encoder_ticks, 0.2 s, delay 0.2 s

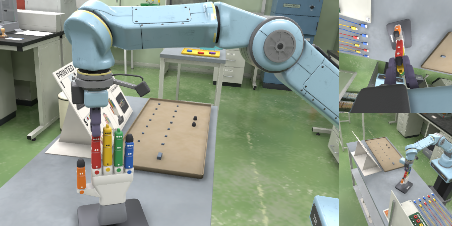R joints -10 49 6 47 -35 103 -47, 698 148 1147, -2 3 -100, 49 -87 -3, 15. Torso joints 583. Base. Camera 458 721 1430, 15 -92 -37, -98 -19 7
1931,2605,2118,2580,1651,3217,1517,15,583,0,0,2048

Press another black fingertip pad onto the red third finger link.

1933,2605,2119,2574,1651,3223,1513,30,583,0,0,2048
